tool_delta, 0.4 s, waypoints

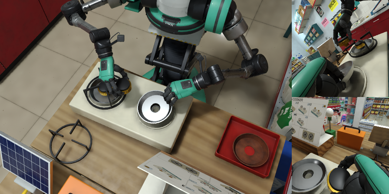R -124 941 608, 52 84 -16, -30 0 -95, 60, tips 15 9 125, 23 84 125, 6 85 126, -10 43 56, -22 42 51. L 62 999 586, -43 90 -5, 87 43 24, 0, tips 15 -40 124, 20 -55 126, 4 -51 123, -12 -50 121, -28 -50 109. Base. Camera 1150, -3 86 51, 100 3 0

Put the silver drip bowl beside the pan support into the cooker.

R500500500500500500485t502519499i499492499m500491498r500499500l500500500 L499508513501501499500t497482492i500514494m500501499r500502500l500501500 B500500500
